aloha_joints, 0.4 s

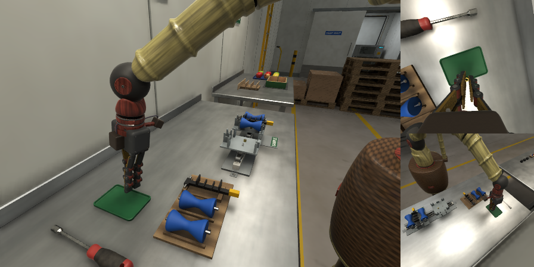R joints -44 47 21 59 0 45 -54, 593 549 49, 9 9 -99, 99 13 10, 6. Torso joints 276. Base. Camera 155 702 411, 65 -62 -44, -68 -74 3
[-0.770, 0.813, 0.374, 1.029, 0.005, 0.784, -0.944, 0.05, 0.276, 0.000, 0.000, 0.000]

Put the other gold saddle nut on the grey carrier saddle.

[-0.699, 0.451, 0.572, 1.402, 0.013, 0.364, -1.333, 0.00, 0.276, 0.000, 0.000, 0.000]
